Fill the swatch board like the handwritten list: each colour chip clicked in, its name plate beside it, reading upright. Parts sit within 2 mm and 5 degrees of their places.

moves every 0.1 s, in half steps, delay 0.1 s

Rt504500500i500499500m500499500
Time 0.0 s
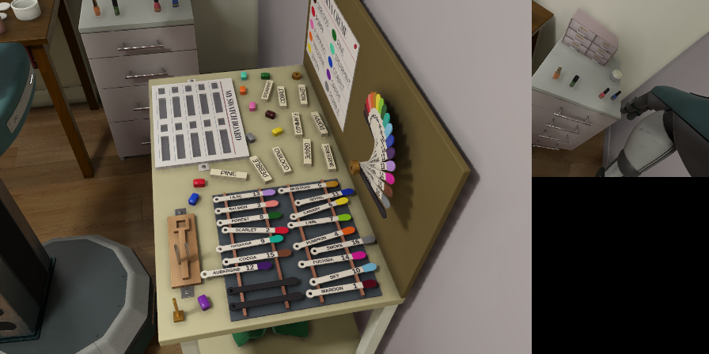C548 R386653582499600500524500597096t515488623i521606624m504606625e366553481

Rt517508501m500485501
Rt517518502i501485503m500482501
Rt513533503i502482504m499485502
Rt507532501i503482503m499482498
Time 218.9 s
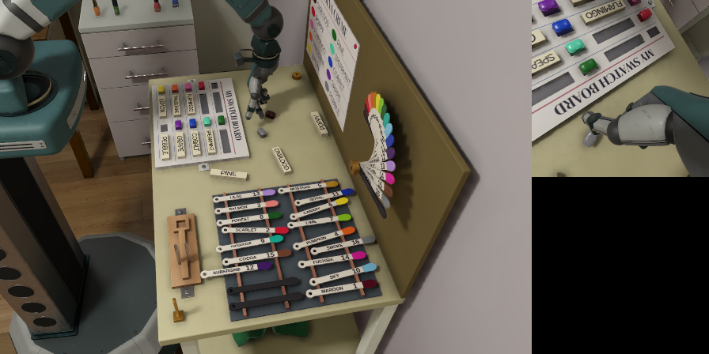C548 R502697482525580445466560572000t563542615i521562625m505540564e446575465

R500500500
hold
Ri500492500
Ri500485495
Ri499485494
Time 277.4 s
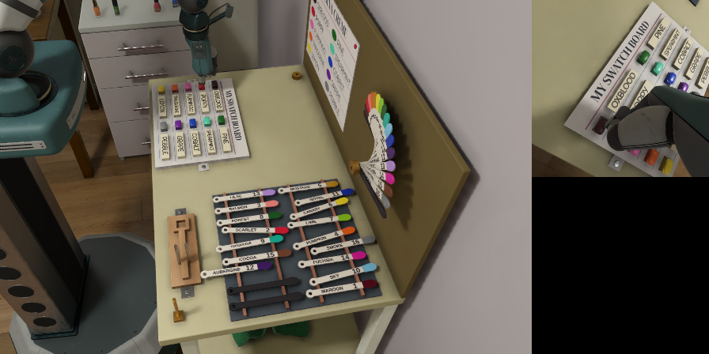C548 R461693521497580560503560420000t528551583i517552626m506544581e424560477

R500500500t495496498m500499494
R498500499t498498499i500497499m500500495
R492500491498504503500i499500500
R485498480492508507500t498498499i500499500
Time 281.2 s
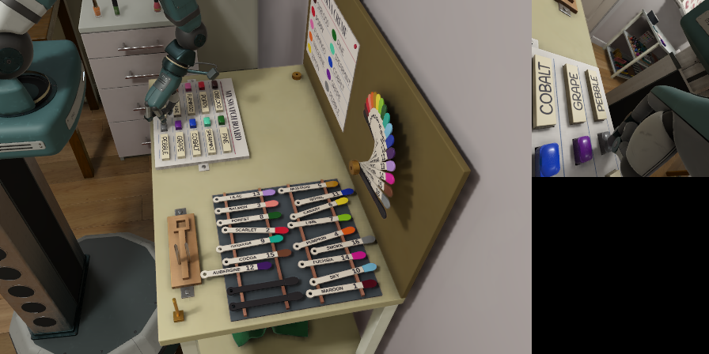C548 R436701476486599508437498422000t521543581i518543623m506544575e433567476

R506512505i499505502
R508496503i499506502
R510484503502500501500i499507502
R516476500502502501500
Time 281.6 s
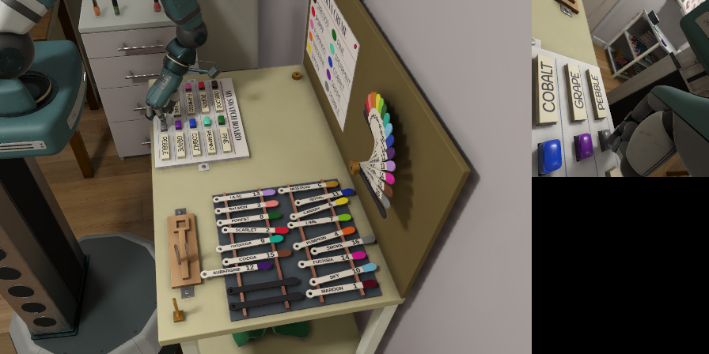C548 R436700477486599508437498422000t521544580i517547624m506544575e432566475

R527480501500504500500i499503501
R536494506500506500500i500502501
R537506509500506500500i500501500
R531512506500506500500i500499500
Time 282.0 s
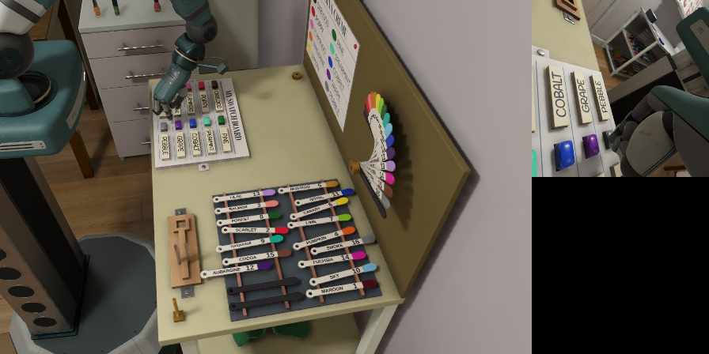C548 R443697478486599509434498425000t521544580i517549625m506544575e435566473

R518514504
R504516501
R500520500
R500522500
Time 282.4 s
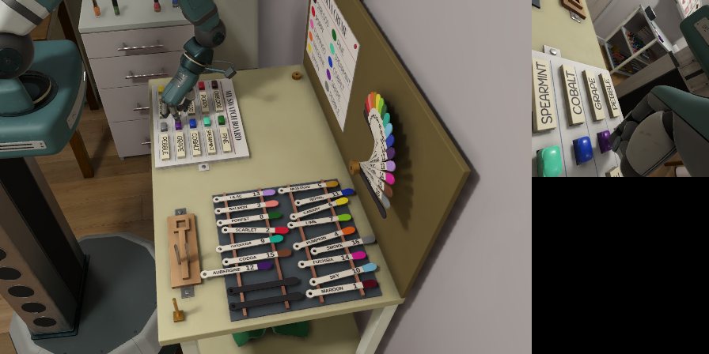C548 R446700478486599509433498426000t521544580i517548624m506544575e437569473

R502526501i500499500
R502530501i500501500
R503530502i500503501
R505530504i500502501
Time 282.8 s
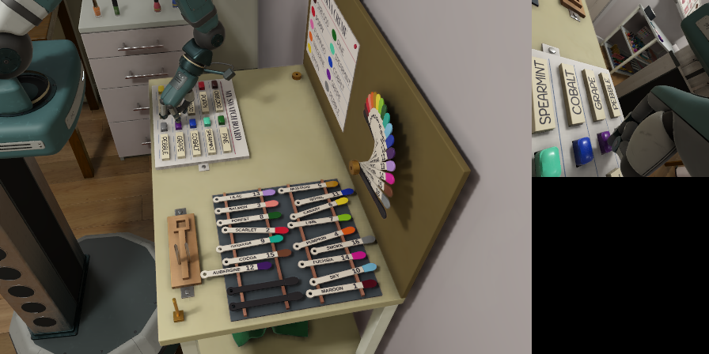C548 R445700478487599509433498426000t521543580i518544623m506544575e437570474

hold
Ri499503501
R506528502i499504501
R506514502
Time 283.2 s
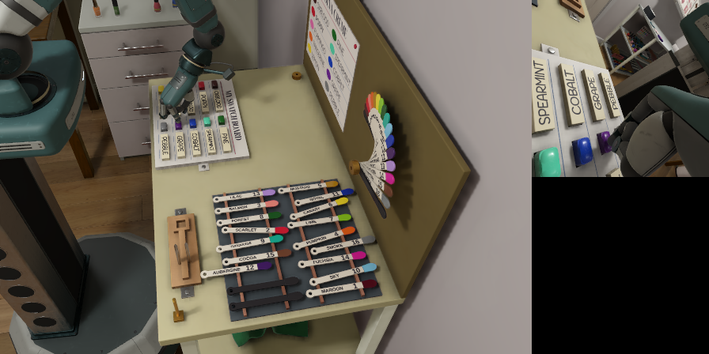C548 R445700478487599509433498426000t521544580i518544623m506544575e437570474

R506496502i499506502
R510484503i499506502
R514474501500502500500i499504501
R526480503500504500500i500501500
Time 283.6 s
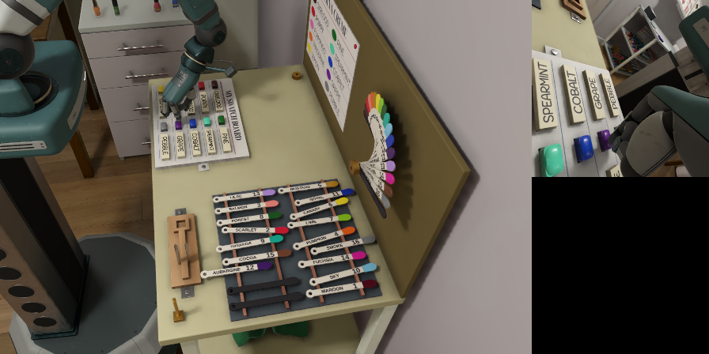C548 R447698479487599509433498426000t521544580i517548625m506544575e436568473

R536494506500506500500
R538508507
R531512506500504500500i500502501
R516514502i500502501
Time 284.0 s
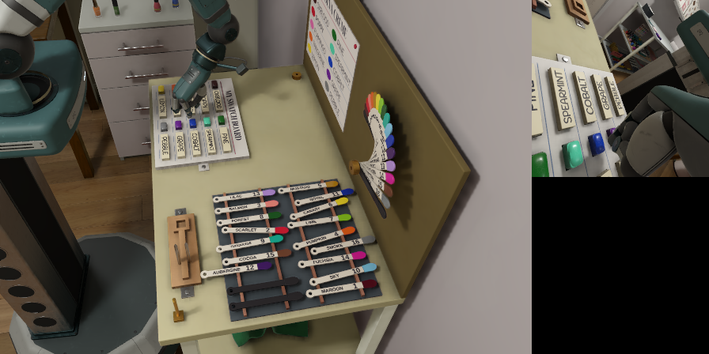C548 R454698480487599510430498428000t521544580i518546624m506544575e439570472

R506516502
R500520500
R498522499
R500526500i499501500
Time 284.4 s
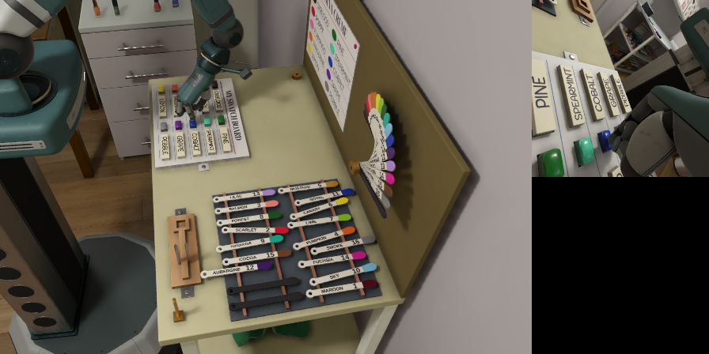C548 R455700480487599510430498429000t521544580i518546624m506544575e441573472

R502530501i499503501
R503532502
Ri499505502
Ri499507502
hold
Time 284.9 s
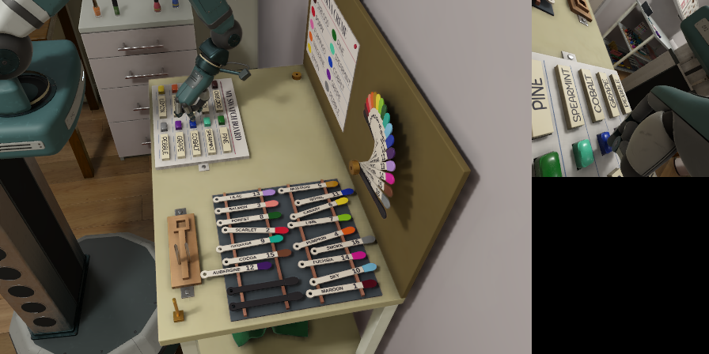C548 R454700479487599509429498429000t521544580i518544623m506544575e441573473

R505528504i499506502
R503512502i498510503
R504496501
R509484502i498507502
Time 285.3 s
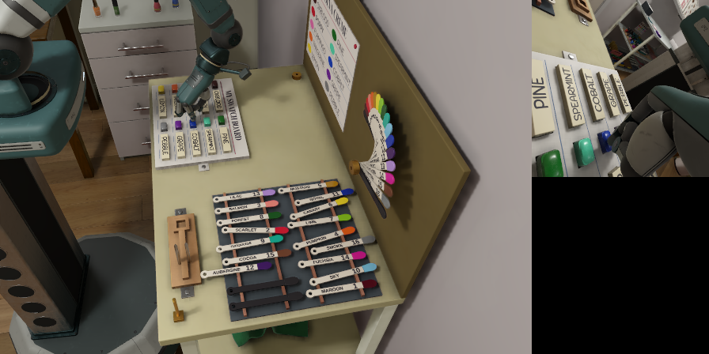C548 R455700480487599510429498429000t521544580i518546624m506544575e441573473

R514476498502502501500
R527480501i500499500
R536494506500504500500
R537506509500504500500i500499500
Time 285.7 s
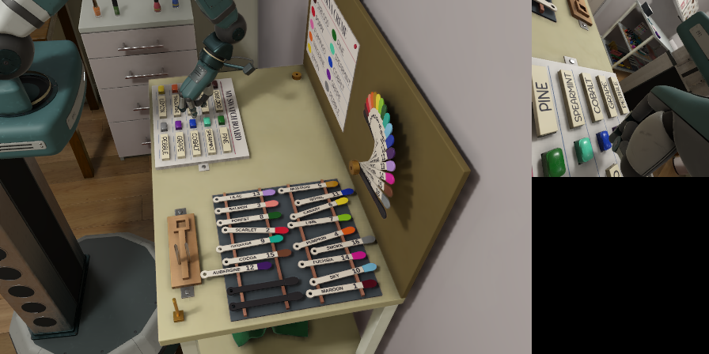C548 R459696481487599510429498430000t521544580i517549625m506544575e441572471

R531514506500504500500i500499500
R518516504
R506516502
R500518500
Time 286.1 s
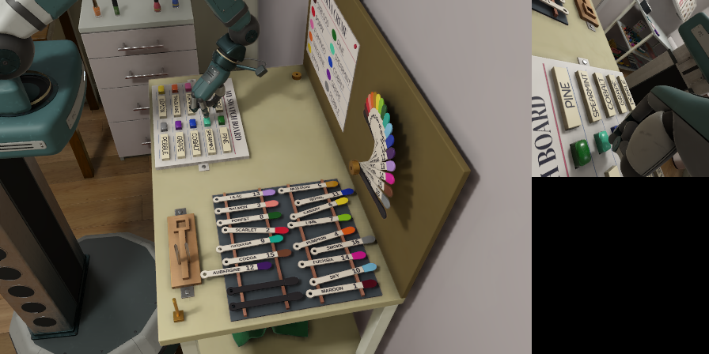C548 R464699482487599510427498431000t521544580i517548625m506544575e444576471

R498522499
R500526500
R502532501i500502501
hold
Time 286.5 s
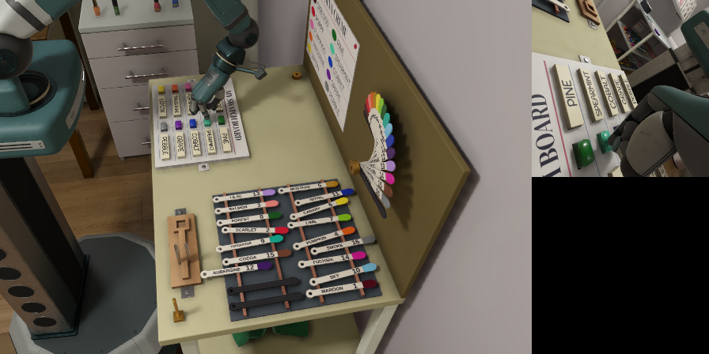C548 R463700481487599510427497432000t521544580i518544623m506544575e445577472

R506532502i499505502
Ri499505502
Ri499506502
R506528502
R504514501
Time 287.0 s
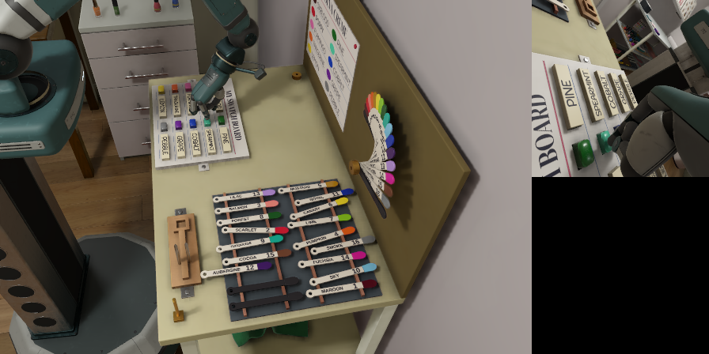C548 R464700482487599510427498432000t521544580i518545623m506544575e444577472

R504498501
R510484500i499506502
R514476501500502500500i499505502
R526480503i500501500
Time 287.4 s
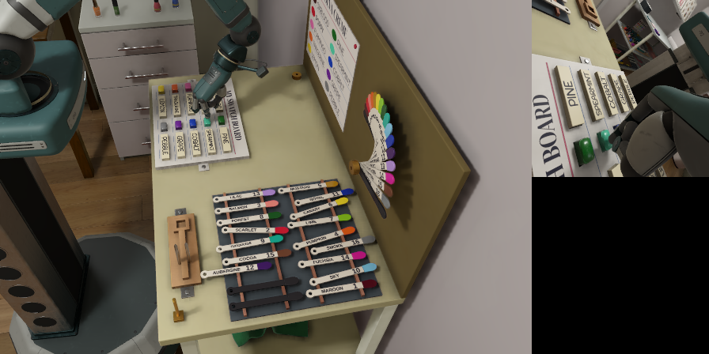C548 R465698482487599511427498432000t521544580i517549625m506544575e444576471

R536494506500504500500i500498499
R538506507500504500500
R531514506
R518516504
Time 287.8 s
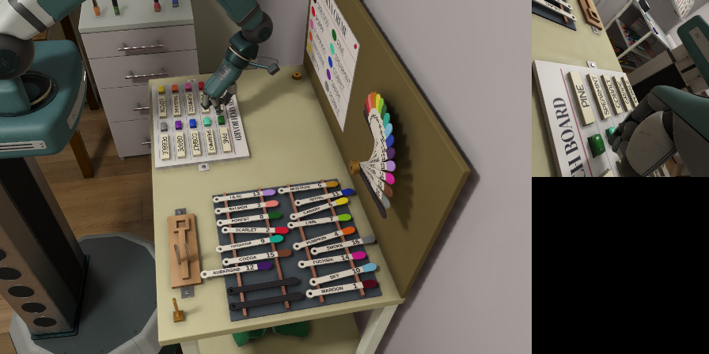C548 R472697483487599511425498434000t521544580i518546624m506544575e446578470

R506516502i500502501
R500518500
R500522500
R500528500i499502501
